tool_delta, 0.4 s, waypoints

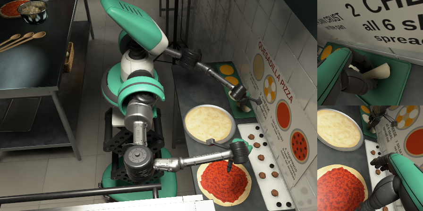R 293 986 628, 2 100 2, 43 -2 90, 96, tips 15 -12 123, 21 106 124, 4 106 125, -13 107 122, -28 104 102. L 445 1142 1047, 1 100 2, -56 2 -83, 9, tips 15 -37 125, 22 -63 126, 4 -60 126, -10 -40 64, -22 -39 57. Base. Camera 1162, 0 73 68, 100 1 0

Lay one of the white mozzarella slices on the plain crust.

Rt500500500i500500500m500500500r500500500l500500500 L500500501500500500492t501499500i499509500m500505499r500500500l500500500 B500500500
